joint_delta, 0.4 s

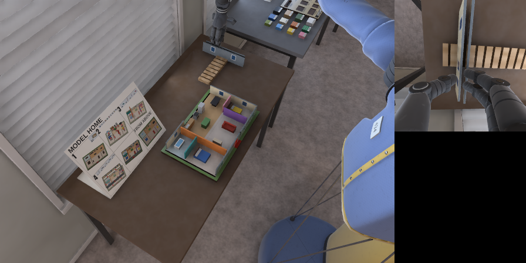R joints 86 60 -108 48 -72 17 7, 775 -836 99, 1 8 -100, 28 96 8, 12, tips 0 -18 177, 15 17 178, -15 17 178. Torso joints 812. Base. Camera 526 592 1285, 14 -55 -82, -97 -26 1

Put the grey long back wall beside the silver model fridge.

R485498504505516490510491t500504499i500497499m500497499 B500500500
